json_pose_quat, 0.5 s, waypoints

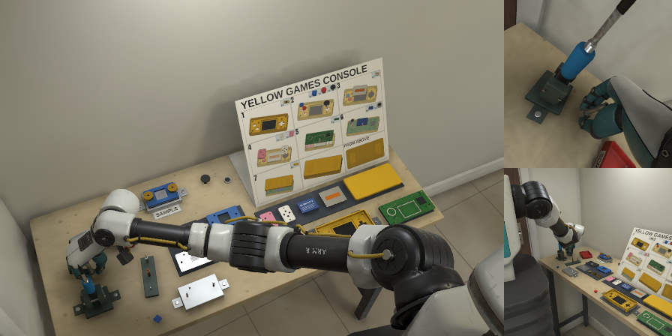R 567 -501 819, -1 0 -100, 99 17 -1, 9, tips 15 34 124, 24 59 125, 6 58 125, -10 43 56, -22 42 51. Base. Camera 361 111 1993, -16 -57 -80, -97 22 4
{"arm": {"position": [0.567, -0.501, 0.819], "rotation": [0.004, -0.644, -0.765, 0.000], "gripper": 0.009, "thumb": [0.015, 0.034, 0.124], "index": [0.024, 0.059, 0.125], "middle": [0.006, 0.058, 0.125], "ring": [-0.010, 0.043, 0.056], "little": [-0.022, 0.042, 0.051]}, "base": [0.000, 0.000, 0.000]}

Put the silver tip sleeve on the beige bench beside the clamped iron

{"arm": {"position": [0.567, -0.501, 0.816], "rotation": [0.001, -0.644, -0.765, 0.001], "gripper": 0.000, "thumb": [0.015, 0.041, 0.122], "index": [0.023, 0.054, 0.123], "middle": [0.006, 0.054, 0.124], "ring": [-0.011, 0.043, 0.056]}}
